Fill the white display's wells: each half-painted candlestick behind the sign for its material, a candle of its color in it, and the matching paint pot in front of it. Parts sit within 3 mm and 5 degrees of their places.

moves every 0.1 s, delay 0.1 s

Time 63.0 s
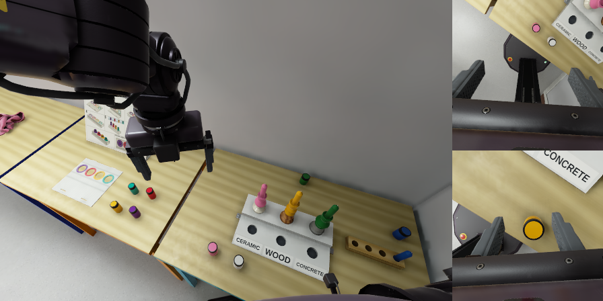C547 R561685261491594532597500525061e624570255 L475581309500600500599500516110e425482251

R506507487
R502504493
R500502497
hold
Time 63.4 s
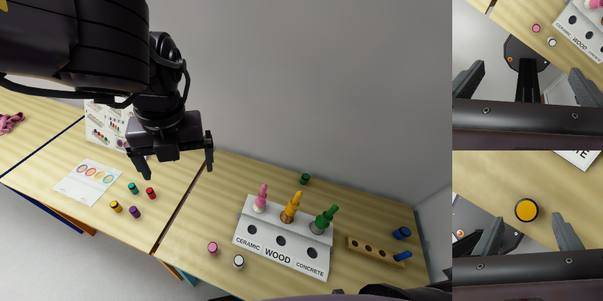C547 R564688255492594532597500524061e623572254 L475581309500600500599500516110e425482251

hold
R499504500500501499500
R498510502
R498515504
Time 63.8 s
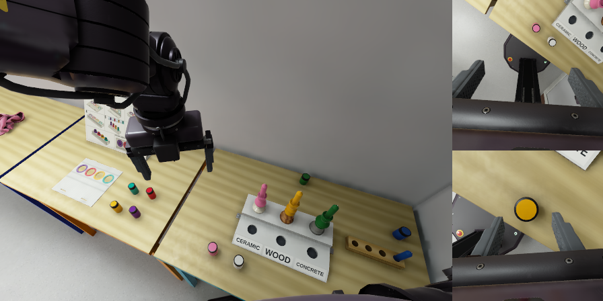C547 R564689255492594532597500524061e623574254 L475581309500600500599500516110e425482251

R498518506
R498519506
R497517505500500500487
R498513503
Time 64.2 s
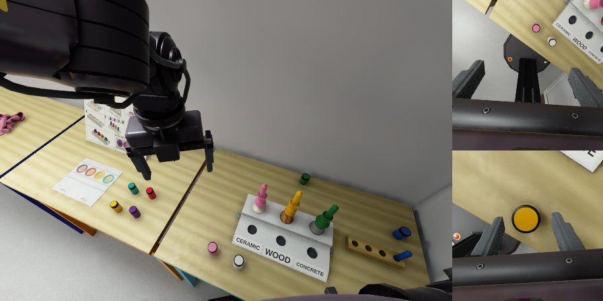C547 R563697258493594532597500523061e621579255 L475581309500600500599500516110e425482251

R498509502
hold
R499501499
hold
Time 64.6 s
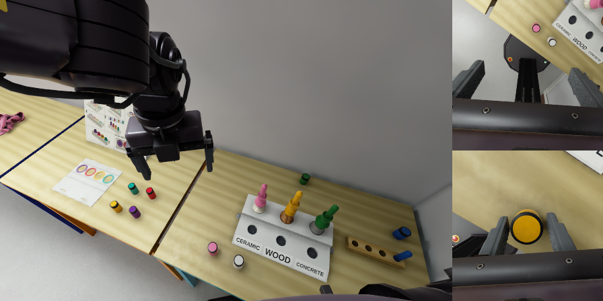C547 R563701259493594532597500523048e620582255 L475581309500600500599500516110e425482251

R499499499500500500481
hold
hold
hold
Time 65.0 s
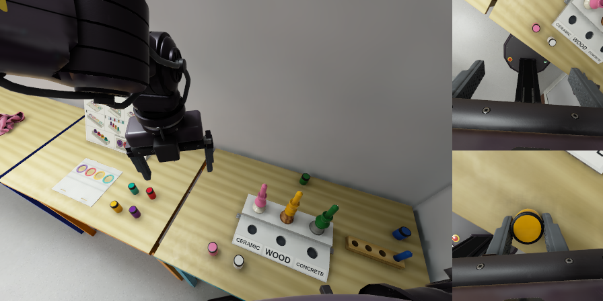C547 R563702259493595532597500523036e620582255 L475581309500600500599500516110e425482251

hold
R500499499500500500490
hold
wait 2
R499494499
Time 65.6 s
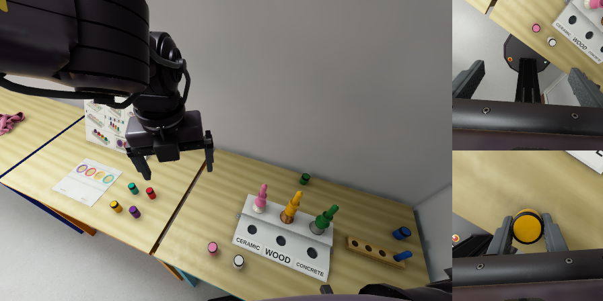C547 R563701259492595532597500523036e620581255 L475581309500600500599500516110e425482251

R498487501
R496482510500501500500
R492480521500502500500
R488482533500504500500
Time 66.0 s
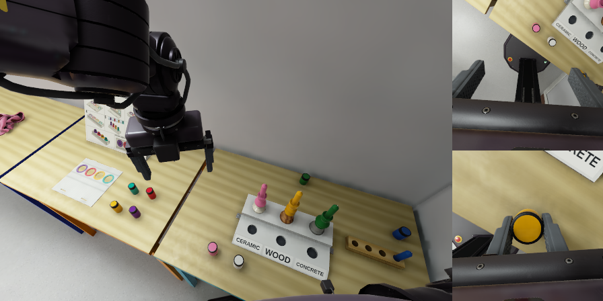C547 R562696263493595532597500522036e621578256 L475581309500600500599500516110e425482251

R486484543500506500500
R486487548500508500500
R487490549500509500500
R488493549500511500500
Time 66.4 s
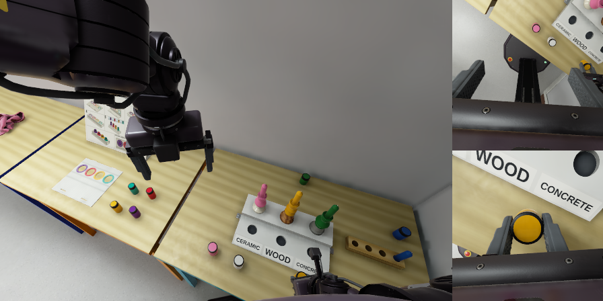C547 R557690282496595532599500512036e622574259 L475581309500600500599500516110e425482251

R489495548500513500500e491511517
R490498546500514500500
R492500544500514500500
R494504533500511500500
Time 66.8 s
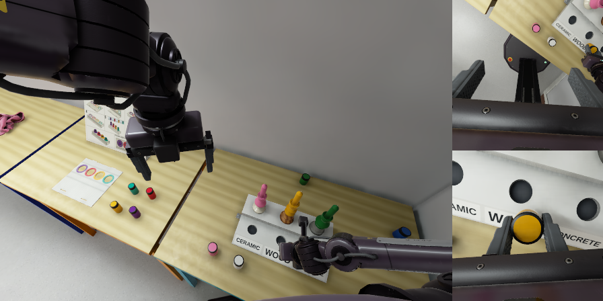C547 R552688304502595533600500493036e619578265 L475581309500600500599500516110e425482251

R496507522500508500500
R498507510500505499500
R499505503
R499503499500500500500
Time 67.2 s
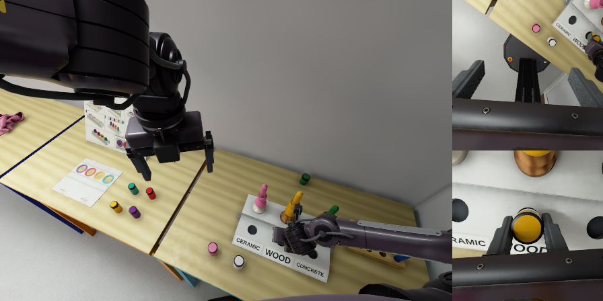C547 R551691312506595532598500482036e614585269 L475581308500600500599500516110e425482250

hold
hold
hold
R499503499
R499507499
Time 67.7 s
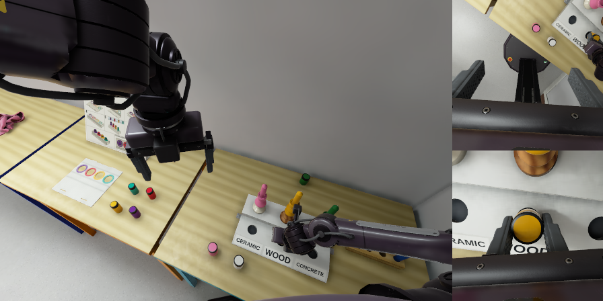C547 R551692312506595532598500482036e614586269 L475581309500600500599500516110e425482251

R499509498
R499510499
R499509499
R499507499
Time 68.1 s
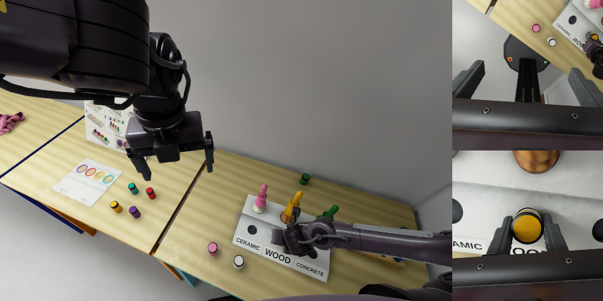C547 R551696312506595532598500482036e612588269 L475581309500600500599500516110e425482251

R499504499
hold
hold
hold
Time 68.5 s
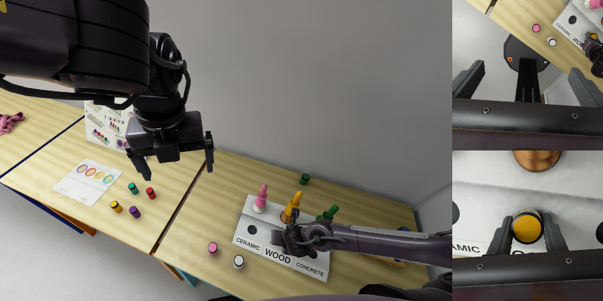C547 R551698313506595532598500482036e612589269 L475581309500600500599500516110e425482251

R499501499500500500525
hold
hold
hold
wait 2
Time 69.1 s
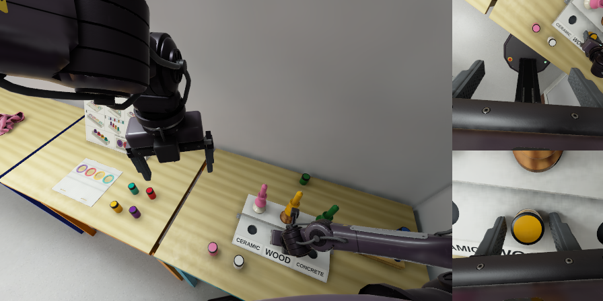C547 R551699313506595532598500482061e612589269 L475581309500600500599500516110e425482251

hold
hold
hold
hold
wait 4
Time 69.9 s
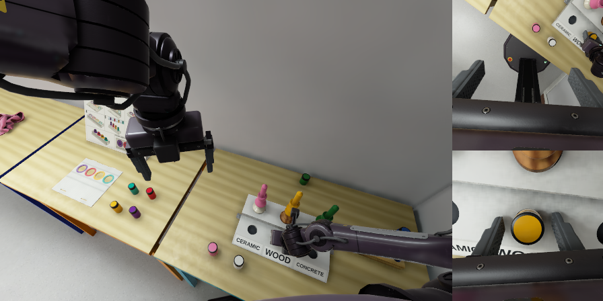C547 R551698312506595532598500482061e612589269 L475581309500600500599500516110e425482251

hold
R500493498
R499485497
R494476495501499500500
R488469492502496500500e505489502
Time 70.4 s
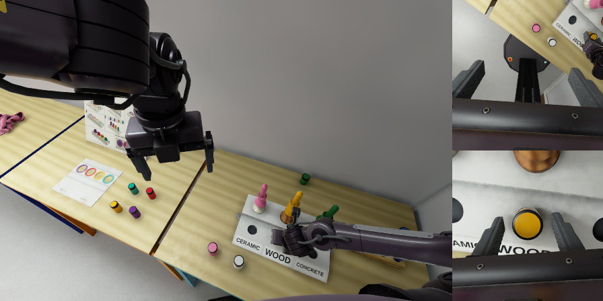C547 R551694312506595532598500482061e613588269 L475581309500600500599500516110e425482251

R473471488504492500500
R460478485506488499500
R450487484506486499500
R447493486506486500500
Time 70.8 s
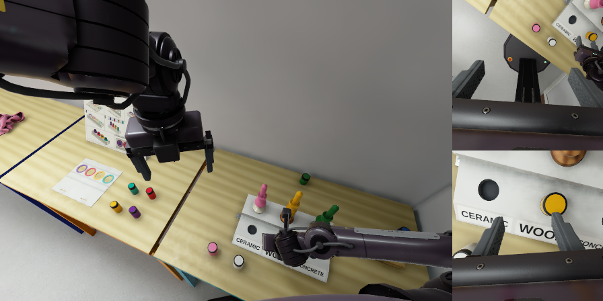C547 R538683307501592539600500497061e613586270 L475581309500600500599500516110e425482251

R447499488506486501500e473518525
R447502489505487501500e467519529
R447505491503489500500
R446507491502491500500
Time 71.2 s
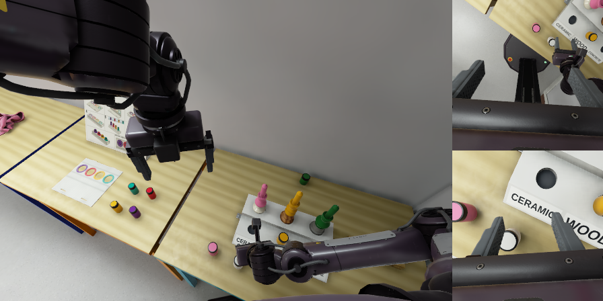C547 R514683302492589545599500517061e602594279 L475581309500600500599500516110e425482251

R448508492500493501500
R453509493499495500500
R463508495499497500500
R473506497499498500500
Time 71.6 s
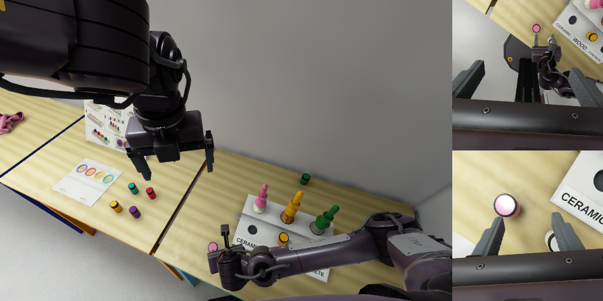C547 R493687300488589544597500526061e586606283 L475581309500600500599500516110e425482250

R485505499
R492504500
hold
hold
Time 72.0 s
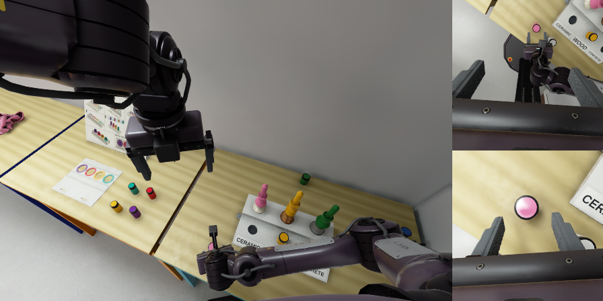C547 R487689300488589543596500527061e579611281 L475581309500600500599500516110e425482251

hold
hold
hold
R499504501
R499509504499500500500
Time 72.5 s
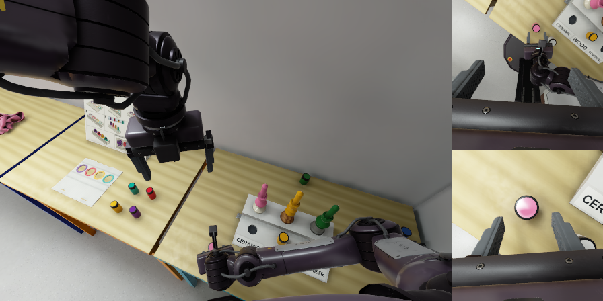C547 R487689300488589543596500527061e579611282 L475581309500600500599500516110e425482251

R498514506
R497518507e491502502
R497518508
R498516507500500500487
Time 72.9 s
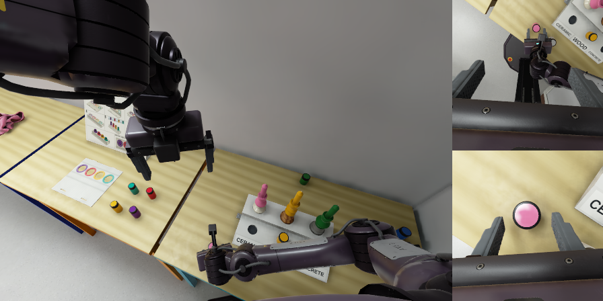C547 R486696304488590542596500527061e577612281 L475581309500600500599500516110e425482251

R498512504
R499508503
R500504501
hold
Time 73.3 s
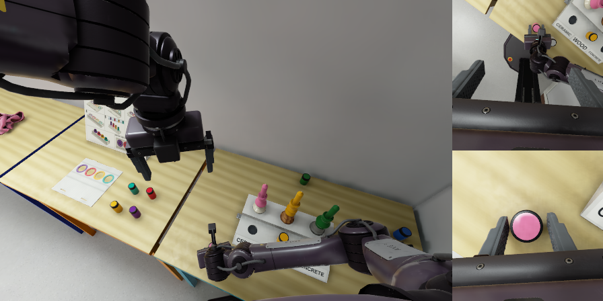C547 R485701306488590542596500527048e574613281 L475581309500600500599500516110e425482251

hold
R500499499501500500481
hold
hold
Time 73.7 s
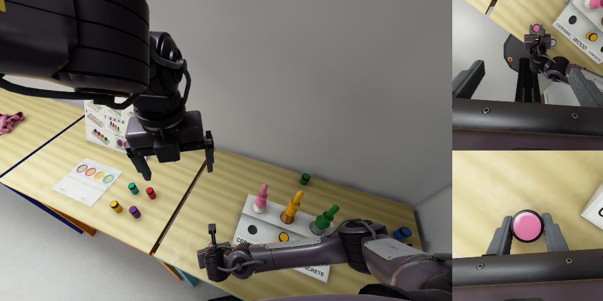C547 R485701306488590543596500527036e574613282 L475581309500600500599500516110e425482251

hold
R500500499500500500492
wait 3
R500494499
R502487500
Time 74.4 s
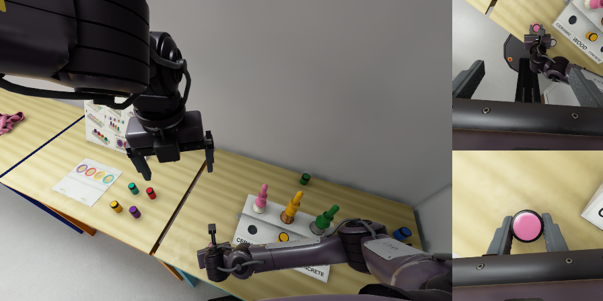C547 R485701306488590543596500527036e573613282 L475581309500600500599500516110e425482251

R510481504500504500500
R521479508500509500500
R533480513500513500500
R542483518500515499500
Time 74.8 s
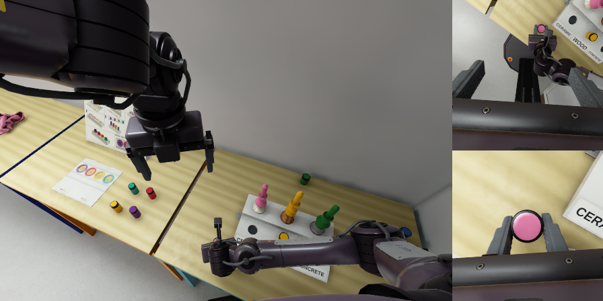C547 R492693308491590543598501519036e579611280 L475581309500600500599500516110e425482251

R546487520500516499500
R547491521501515500500e526491486
R545495521501513500500e523490488
R541498520500511500500e518493487
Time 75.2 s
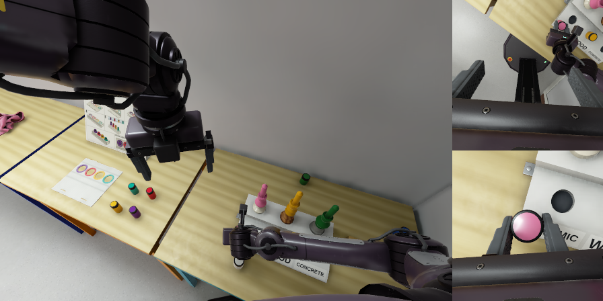C547 R512688318502590544600500496036e591608273 L475581309500600500599500516110e425482251

R532504514500508500500e512496490
R521507509500505499500
R510507504
R503505501
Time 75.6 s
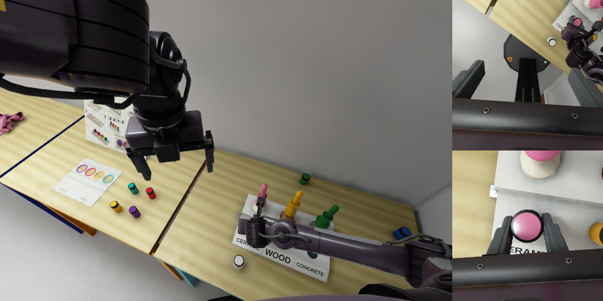C547 R524690324507590543599500485036e597606269 L475581309500600500599500516110e425482250

R500503500501500500500
hold
hold
hold
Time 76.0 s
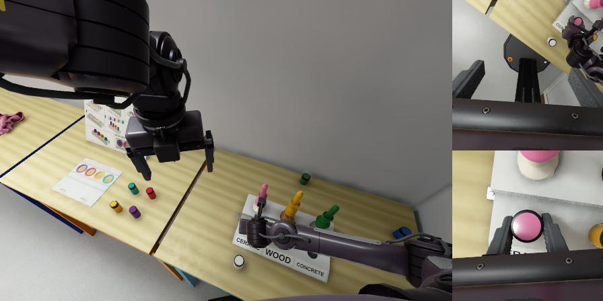C547 R525691324507590544599500485036e598606269 L475581309500600500599500516110e425482250

R500503498
R500507497
R499509498
R499510499
